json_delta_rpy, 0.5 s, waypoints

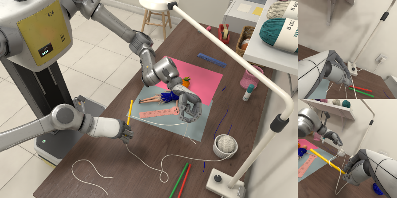R 620 -186 127, 24 34 -91, 92 23 33, 3, tips 17 41 134, 25 60 135, 6 61 135, -11 56 132. L 806 -42 151, 29 -81 -50, -94 -34 0, 0, tips 19 -46 121, 20 -56 122, 7 -48 68, -11 -47 60. Camera 904 -530 833, -31 58 -76, 88 48 0

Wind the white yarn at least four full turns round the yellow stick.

{"right": {"position": {"x": 0.2, "y": -0.1, "z": 0.2}, "grip": 0.00, "thumb": {"thumb_x": -5.0, "thumb_y": 14.0, "thumb_z": -5.0}, "index": {"index_x": -1.0, "index_y": -8.5, "index_z": -2.9}, "middle": {"middle_x": -0.3, "middle_y": -5.7, "middle_z": -2.7}}, "left": {"position": {"x": -69.5, "y": 17.5, "z": -88.4}, "rotation": {"roll": 0.0, "pitch": -0.1, "yaw": 0.2}, "thumb": {"thumb_x": 3.0, "thumb_y": -22.7, "thumb_z": -12.2}, "index": {"index_x": 4.8, "index_y": 20.6, "index_z": -14.0}, "middle": {"middle_x": 0.0, "middle_y": 0.0, "middle_z": 0.4}, "ring": {"ring_x": 0.0, "ring_y": 0.6, "ring_z": 0.1}}}
